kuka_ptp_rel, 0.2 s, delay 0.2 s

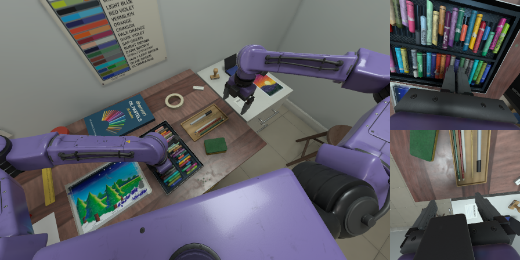R joints 130 65 45 116 -52 -91 -42, 450 -299 142, 0 0 -100, 93 37 0, 94. L joints 88 32 70 129 -79 -89 -122, 303 55 28, 0 0 -100, -93 -37 0, 9. Torso joints 687. Base. Head -17 61. Camera 113 -19 635, 47 -14 -87, -29 -96 0

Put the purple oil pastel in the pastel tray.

R: GRIP(94.0)
L: GRIP(24.0)
